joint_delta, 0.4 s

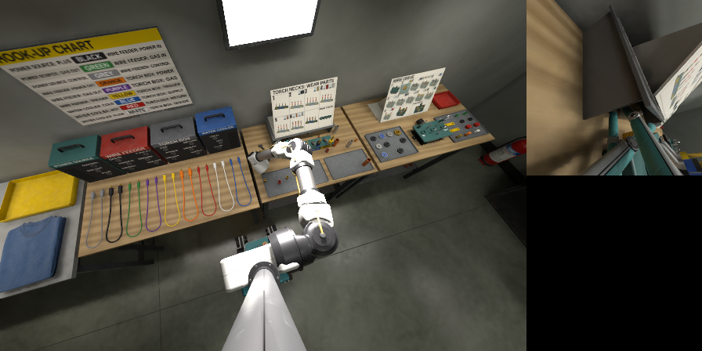R joints 83 17 -137 71 -154 85 17, 721 -354 24, 68 -69 -24, -52 -68 51, 48, tips 0 79 173, -2 9 213, 0 -3 213. Torso joints 403. Base. Camera 47 -24 1085, 38 -12 -92, -30 -95 0

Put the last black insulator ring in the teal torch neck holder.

R498499500500500501501497i499497500m499502500 B500500500
